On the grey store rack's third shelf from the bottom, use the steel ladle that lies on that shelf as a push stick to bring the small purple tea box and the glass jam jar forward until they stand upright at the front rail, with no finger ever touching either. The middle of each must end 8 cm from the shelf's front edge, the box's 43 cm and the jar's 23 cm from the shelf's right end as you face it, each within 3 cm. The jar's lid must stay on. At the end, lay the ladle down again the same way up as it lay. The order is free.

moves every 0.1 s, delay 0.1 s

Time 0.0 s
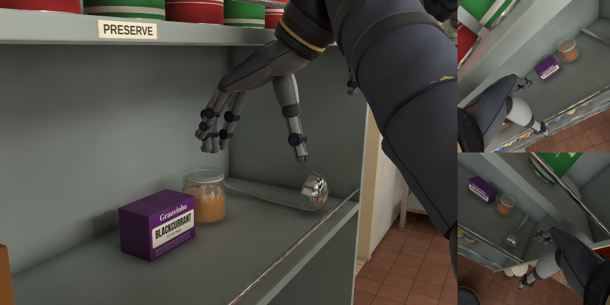C514 R573521453500600500417500556096t515488623i521606624m504606625r487607622l472604602e640484505 L508532382500600500583500444096t515512623i521394624m504394625r487393622l472396602e541529302

hold
R503500499500501500500 L502501502500501501500
R508501498501502500500 L504503505500503501500
R517501498501504500500 L509505510500507502500
R526501499502507501500e512489500 L514508516500511504500
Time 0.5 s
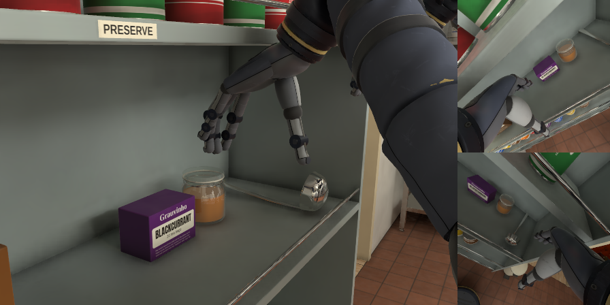C514 R575522452500600501418500557096t515488623i521606624m504606625r487607622l472604602e641483505 L509533383499600500581501442096t515512623i521394624m504394625r487393622l472396602e541529302

R533501507502510501500e524483501 L519511522500514506500
R536500518501512500500e533488507 L522513527500517506500
R535499528499512500500e539497511 L522514530500518506500
R531499534499512500500e544499512 L521514532499519506500
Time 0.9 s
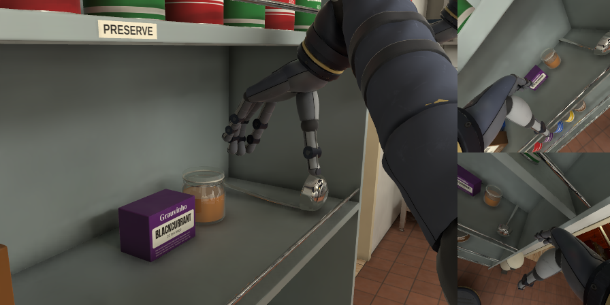C514 R589522457499600503428497569096t515488623i521606624m504606625r487607622l472604602e650479506 L517538393491600501566507425096t515512623i521394624m504394625r487393622l472396602e540532304

R528499537499511499500e545504512 L521513533499519506500
R527499538499511499500e541511511 L521513533499519506500
R524499535499510499500 L520513532499519506500
R521499531499509499500 L520512532499519505500
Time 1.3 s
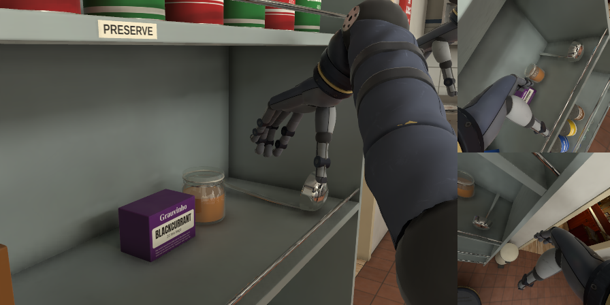C514 R601521472499600501440499580096t515488623i521606624m504606625r487607622l472604602e669481511 L525543407483598503542510410096t515512623i521394624m504394625r487393622l472396602e537536312

R516500524500507499500 L519511533499518505500
R511500516500505500500 L518511533499518505500
R505500508500503500500 L518512533499519505500
L519512532499519505500
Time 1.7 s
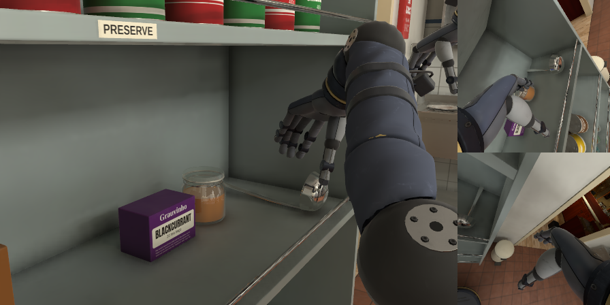C514 R607521481500600499448500585096t515488623i521606624m504606625r487607622l472604602e679487514 L534548421476597507515511402096t515512623i521394624m504394625r487393622l472396602e534541323

R500499500 L519511532498519506500
L519511533498519506500
L519511533499519505500
L519510533499519504500
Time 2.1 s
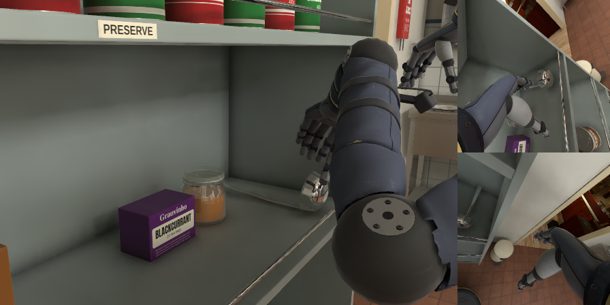C514 R608521482500600500448500586096t515488623i521606624m504606625r487607622l472604602e680487514 L542553435471595511486508401096t515512623i521394624m504394625r487393622l472396602e533544336

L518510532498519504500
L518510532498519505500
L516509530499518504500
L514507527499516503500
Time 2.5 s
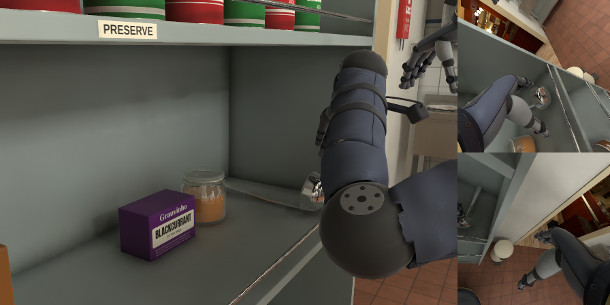C514 R608521482500600500448500586096t515488623i521606624m504606625r487607622l472604602e680487514 L549558449469593517459503409096t515512623i521394624m504394625r487393622l472396602e533546349

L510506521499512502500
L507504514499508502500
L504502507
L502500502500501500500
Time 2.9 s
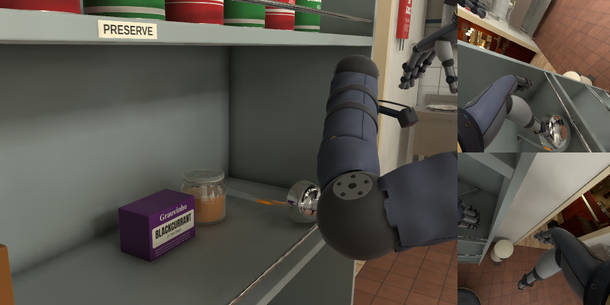C514 R608521482500600500448500586096t515488623i521606624m504606625r487607622l472604602e680487514 L553560457469593520445500417096t515512623i521394624m504394625r487393622l472396602e534546358

hold
hold
L499500499500500500500t500499500i500501500m500501500r500501500
L499500497499501501500r500505500l500503502
L497501495498501503500t500492502i500504501m500503500
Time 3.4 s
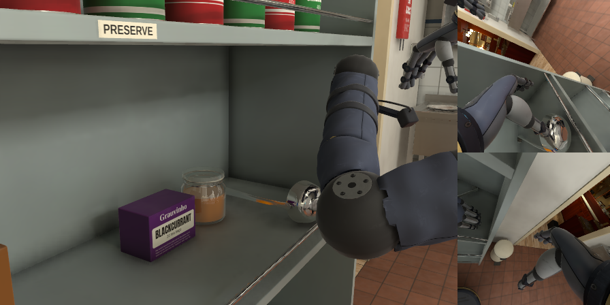C514 R608521482500600500448500586096t515488623i521606624m504606625r487607622l472604602e680487514 L553560457469593520445500417096t515511623i521395624m504394625r488394622l472396602e534546359

L495503491496501506500t500495501i500504501m500501500
L492505487493501508500t500498501i500503501m500504500
L489508485491503509500
L485512485489504509500
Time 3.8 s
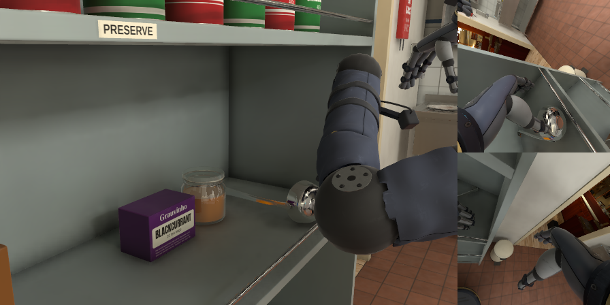C514 R608521482500600500448500586096t515488623i521606624m504606625r487607622l472604602e680487514 L550561453461591514443488418094t515507624i521399625m504397625r488398622l472399604e533544358

L484516489488505507500
L486517495487506505500
L489516499485506502500
L491512502485506498500
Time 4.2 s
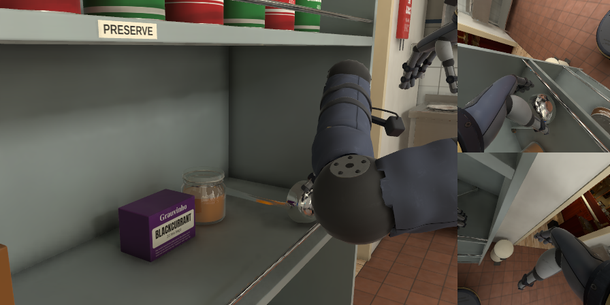C514 R608521481500600500448500586096t515488623i521606624m504606625r487607622l472604602e680487514 L544568449453588502439469427094t515508624i521399625m504399625r488398622l472399604e533541359

L494508504485505496500
L495505504485504495500
L496502503485503494500
L498500503486503494500
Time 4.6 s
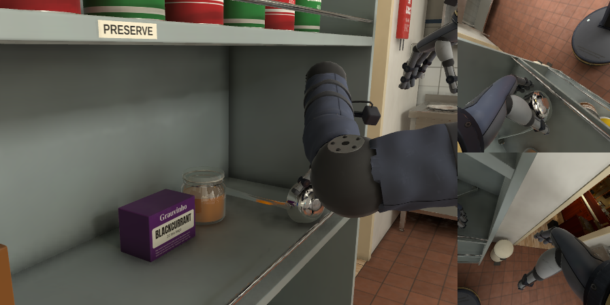C514 R608521482500600500448500586096t515488623i521606624m504606625r487607622l472604602e680487514 L541572449458589485432457440094t515508624i521399625m504399625r488398622l472399604e534537368

L499498504486502494500
L500498504485502495500e508483526
L500500503487502501500e506478521
L501503501490501507500
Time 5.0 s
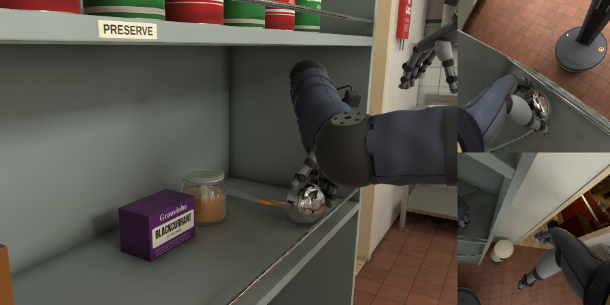C514 R608521482500600500448500586096t515488623i521606624m504606625r487607622l472604602e679487514 L541571450463587467427451452094t515508624i521399625m504399625r488398622l472399604e537532379

L501504500492501509500
R500500499 L501504499493501509500e504489509
L500503499496501507500e502489507
L500502500498501505500
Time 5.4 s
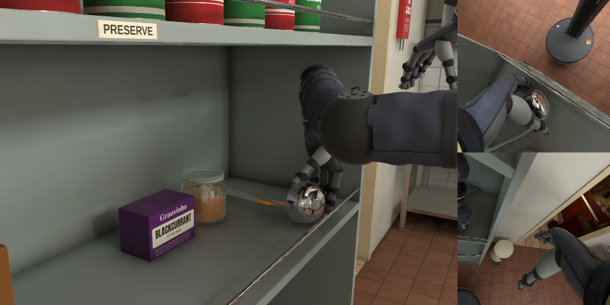C514 R608521482500600500448500586096t515488623i521606624m504606625r487607622l472604602e680487514 L541572450452577458434437460094t515508624i521399625m504399625r488398622l472399604e540527385

Le501496503
hold
L500500499500500500500
hold
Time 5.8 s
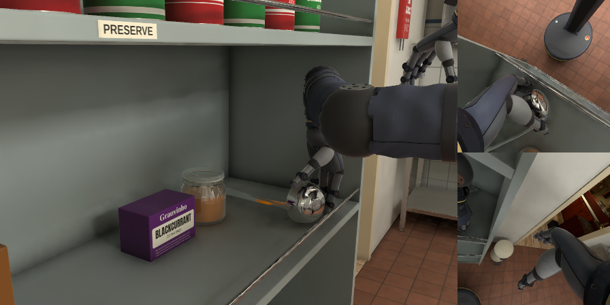C514 R608521482500600500448500586096t515488623i521606624m504606625r487607622l472604602e679487514 L541573450450575458435435461094t515508624i521399625m504399625r488398622l472399604e540524386

Lt500496500i500505500m500505500r500505500l500504502
hold
Lt500496500m500505500r500505500
Lt500496500i500504500m500505500r500505500l500502501
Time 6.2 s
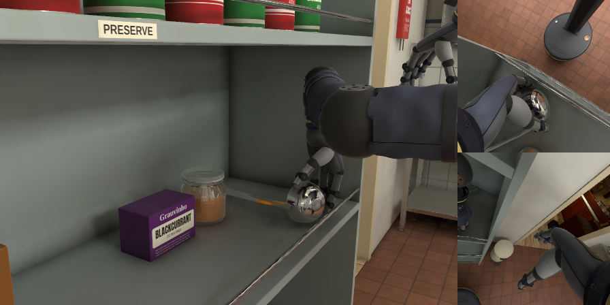C514 R608521482500600500448500586096t515488623i521606624m504606625r487607622l472604602e679487514 L541573450450575457435435461085t515504625i521404626m504403625r488402622l472402606e540524386

Lt500496500i500504500m500505500r500505500l500502501
Lt500496500i500504500m500505500r500505500l500502501
L500500500t500496500i500504500m499500500r500505500l501504502
Lt500496500i500504500m500498500r500505500l501504502
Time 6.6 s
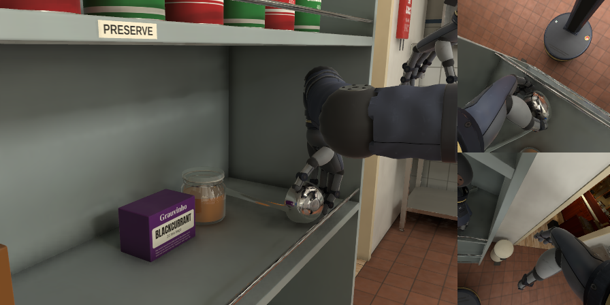C514 R608521482500600500448500586096t515488623i521606624m504606625r487607622l472604602e680487514 L541573450450575458435435461076t515500625i521408626m504408625r488408622l472404607e540524386

Lt500499500i500504500r500505500l500504502
Lt500502500i500504500r500505500l500504501
Li500504500r500505500l500505501
Li500504500r500505500l500506500
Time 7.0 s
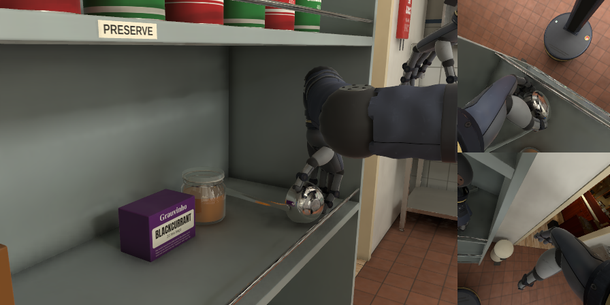C514 R608521482500600500448500586096t515488623i521606624m504606625r487607622l472604602e679487514 L541573450450575457435435461075t515499625i521413626m504406625r488414621l472410609e540524386

Li500499500r500499500l500503500
Lt500492500i500502500m500502500r500498500l500499500
Lt500485501i500506500m500504500
Lt500481500i500509500m500505500
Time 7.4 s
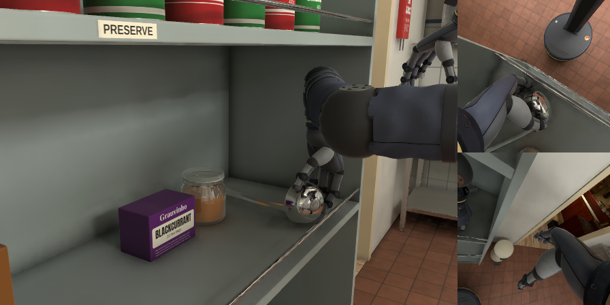C514 R608521482500600500448500586096t515488623i521606624m504606625r487607622l472604602e679487514 L541573450450575458435435461073t515498625i521414626m504407625r488415622l472413609e540525386

Lt501484500
Lt501484500i500511500m500505500r500501500l500502500
Lm500506500r500502500
Ll500502500
Lt501484499i499511499
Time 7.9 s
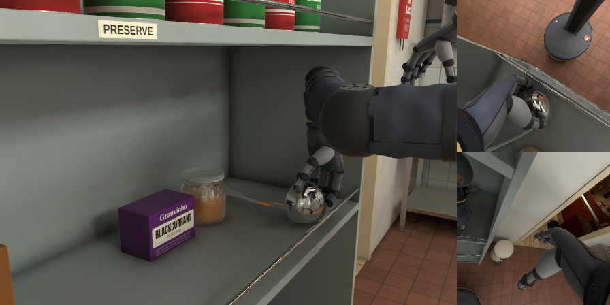C514 R608521482500600500448500586096t515488623i521606624m504606625r487607622l472604602e679487514 L541572450450575458435435461069t515496625i521415626m504409625r488416621l473414609e540524386

L499501500501500499500
L499500500502499498500
L499499499504498496500
L499499499507498494500
L499498500510498491500
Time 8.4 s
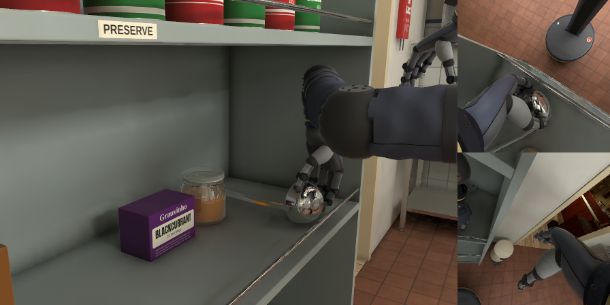C514 R608521482500600500448500586096t515488623i521606624m504606625r487607622l472604602e679487514 L541572450452578459434438458067t515495624i521416625m504410625r488417622l473415609e539525385

L499498500512497489500
L499499500514497489500t501483500i500507500m500501500
L499500500514497489500
L499501500514496488500i500505500e492512475
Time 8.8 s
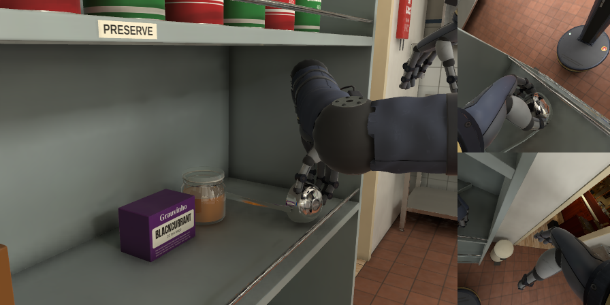C514 R608521481500600500448500586096t515488623i521606624m504606625r487607622l472604602e679487514 L541571450465589471428455447064t516495624i521419625m504413625r488417622l473415609e536528377

L499502500514496488500
L498503500515497488500
L498503501515497487500
L498503500515497488500t499485500
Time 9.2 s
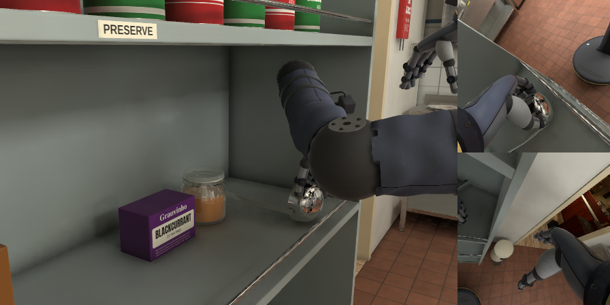C514 R608521481500600500448500586096t515488623i521606624m504606625r487607622l472604602e680487514 L541570450480597489426478436063t516494625i521418626m504413625r488417622l473415609e533533367

L499503500514497488500t499482499i500512499m500505500r500502500l500502500
L499502500514497489500t500484499r500504500l500504500
L500502500515497489500
L500502499515497489500t501483498m500505499r500503500l500503500
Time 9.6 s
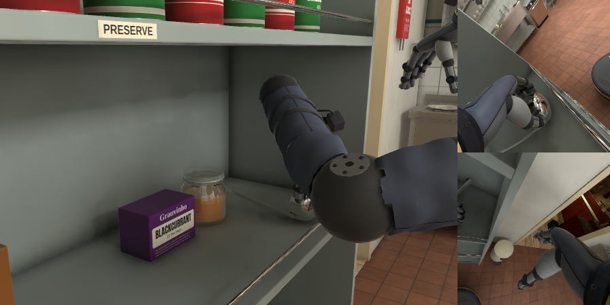C514 R608521481500600500448500586096t515488623i521606624m504606625r487607622l472604602e680487514 L541570451497600509428504431061t515492625i521418626m504413626r488418622l473417609e533541357

L500502499514497489500m500505499
L499502499514497489500
L499502500514497489500
L499503500514496488500
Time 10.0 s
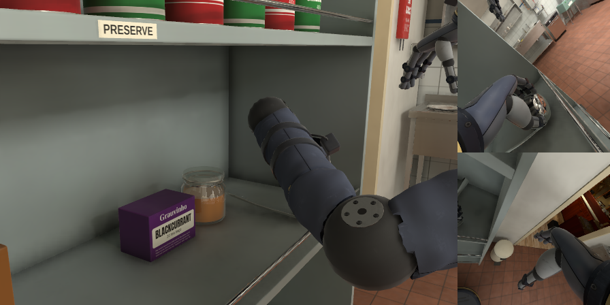C514 R608521481500600500448500586096t515488623i521606624m504606625r487607622l472604602e680487514 L541570452512595529434529431060t515491624i522419626m504414625r488421622l473420609e535550349

L500503500514496488500e510521486
L500503500514496489500
L500504500514497489500
L500504500513497490500
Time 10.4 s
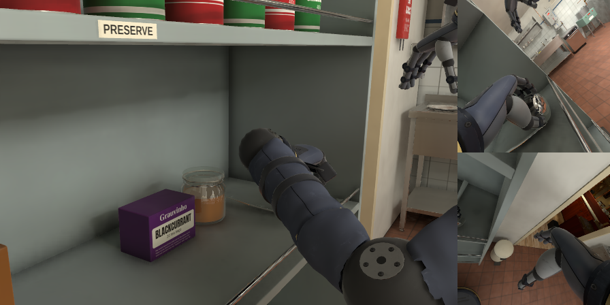C514 R608521481500600500448500586096t515488623i521606624m504606625r487607622l472604602e680487514 L541571452524584548444553436060t515491624i522419626m504414625r488421622l473420609e539559343

L500504500512497491500
L501504501510497493500
L501503501507498495500
hold
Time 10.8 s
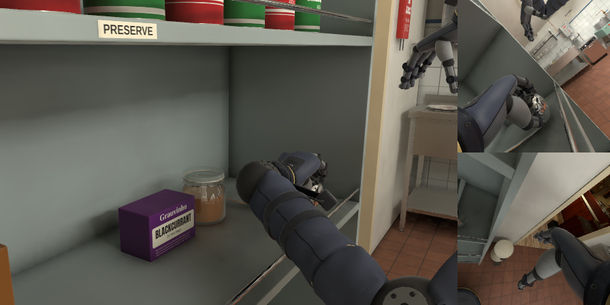C514 R608521481500600500448500586096t515488623i521606624m504606625r487607622l472604602e679487514 L542571453532571563455570444059t515491624i522419626m504413625r488421622l473420609e545568341

L500502501501500499500t501485499i498510499m501507499
hold
hold
Lt500489499i499507499m500505499
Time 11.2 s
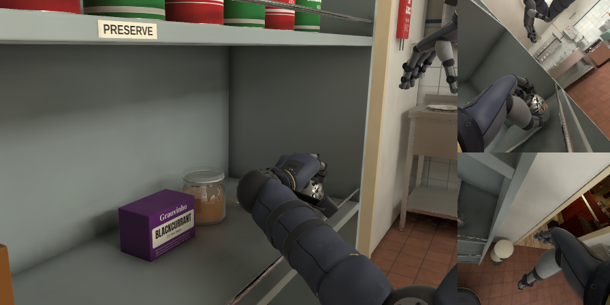C514 R608521481500600500448500586096t515488623i521606624m504606625r487607622l472604602e680487514 L542571453533568565457572446057t516489624i521420626m504413625r487421622l473420609e546570341

Lt500496500i500503500m500502500
Lt500501500i500499500m500499500r500499500l500499500
Lt500502500i500498500m500498500r500498500l500497500
Lt500503500i500497500m500497500r500496500l500496500
Lt500505500i500496500m500496500r500495500
Lt500512500i499485500m500488500r501483500l500489498
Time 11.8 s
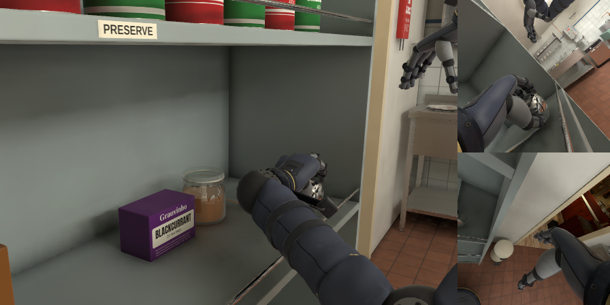C514 R608521482500600500448500586096t515488623i521606624m504606625r487607622l472604602e680487514 L542572453533568565457572446062t516491624i522417626m504410625r487419622l472417609e546570341

Lt499512500i499482499m500487500r501482500l500487497
Li499486499m500492500r501483499
Li500496500m500501500r500495499l500494498
Lt500505500i500497500m500499500r500496500l500494497
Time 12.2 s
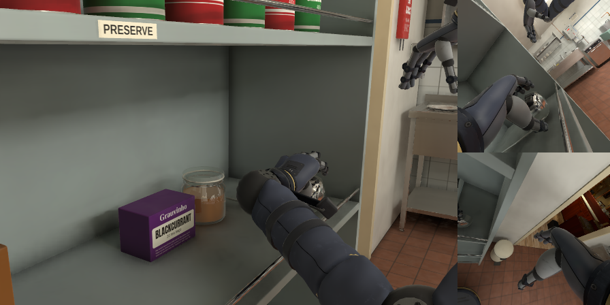C514 R608521482500600500448500586096t515488623i521606624m504606625r487607622l472604602e680487514 L542572453533568565457572446090t515504624i521400625m504398625r487400622l472404607e546570341

L500498499498499500500t500508499i500495499m500495500r500495500l500493496
L500497499496499501500
L501495499492499502500r500497500
L501494499488499502500l499497498
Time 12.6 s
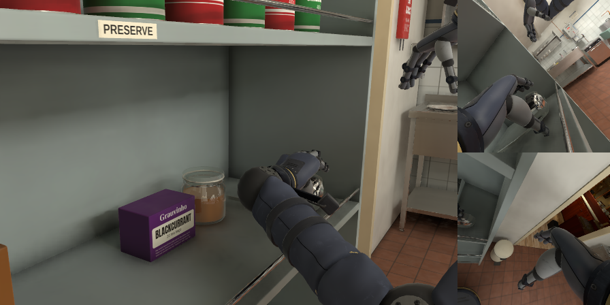C514 R608521482500600500448500586096t515488623i521606624m504606625r487607622l472604602e680487514 L542571453532570563457571443096t515511623i521395624m504395625r487394621l473399604e545569340

L500491500484498503500
L501490503482498503500e481468506
L501490507481498504500
L501491510481498504500
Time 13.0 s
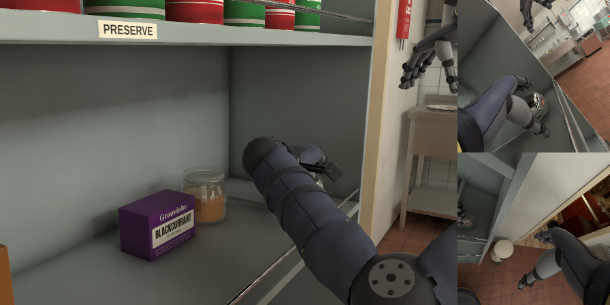C514 R608521481500600500448500586096t515488623i521606624m504606625r487607622l472604602e679487514 L542568452528584547456555429096t515512623i521394624m504394625r487393621l473399604e539559341

L502493512481498504500
L501494514481498504500
L501497514481498504500
L501499512481498503500
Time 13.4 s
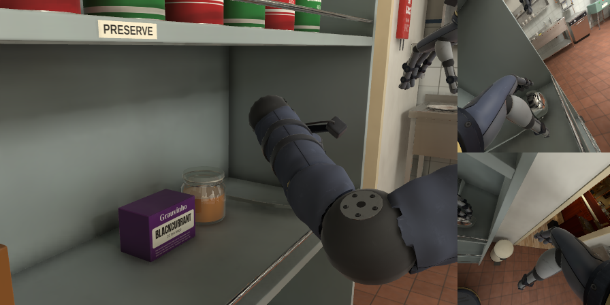C514 R608521482500600500448500586096t515488623i521606624m504606625r487607622l472604602e679487514 L542566456522595522456530416096t515512623i521394624m504394625r487393621l473399604e533546352

L501502510481499503500
L500504508481499504500
L500506505483499504500
L500506502486499503500
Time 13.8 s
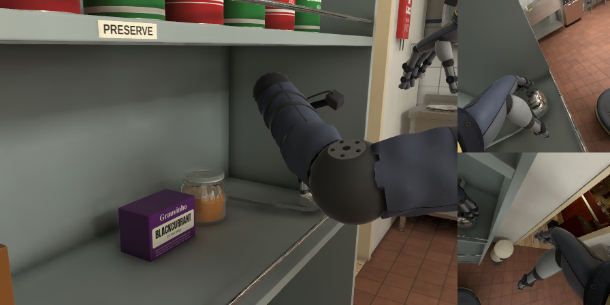C514 R608521482500600500448500586096t515488623i521606624m504606625r487607622l472604602e679487514 L542567460517598495457503410096t515512623i521394624m504394625r487393621l473399604e533537366

L500506500490499502500
L500503499494500502500
L500501499497500501500
L500500500
